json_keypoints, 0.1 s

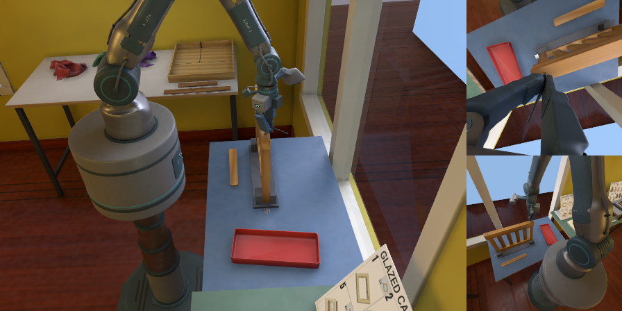R 478 47 366, 1 0 -100, 60 80 1, 4. Camera 381 -1001 1119, -2 77 -64, 100 -2 -6
{"arm": {"points": [476.5, 47.4, 486.4, 471.1, 37.6, 366.4, 485.4, 56.8, 366.5]}}

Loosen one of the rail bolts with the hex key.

{"arm": {"points": [477.3, 51.6, 486.3, 476.1, 41.4, 366.3, 480.2, 61.1, 366.3]}}
